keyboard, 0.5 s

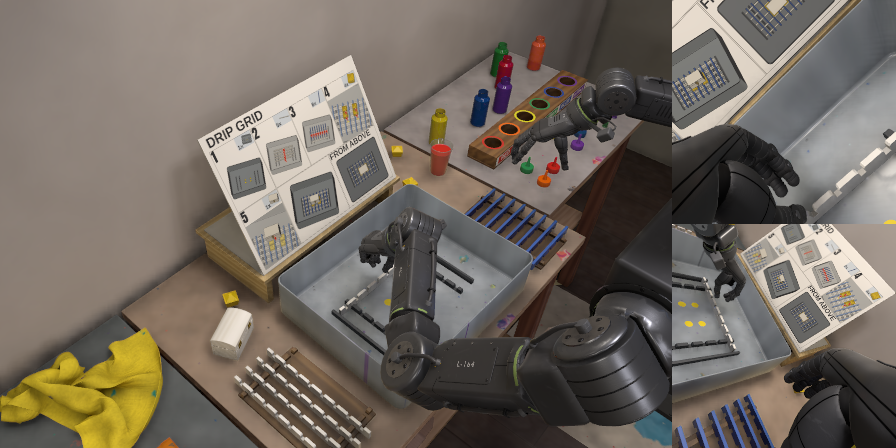R 421 821 1020, 0 100 -1, -97 0 25, 81, tips 13 -10 103, 18 89 104, 3 90 105, -11 90 102, -24 88 86. L 95 989 890, 3 100 -1, 69 -3 -72, 15, tips 12 -26 104, 20 -53 106, 5 -53 105, -9 -34 53, -18 -33 48. Base. Camera 1060, 0 70 71, 100 0 0

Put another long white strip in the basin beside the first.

L> a31 r52 s62 e19 x1 index 0 1 -1 ring 0 0 2 little 0 1 1
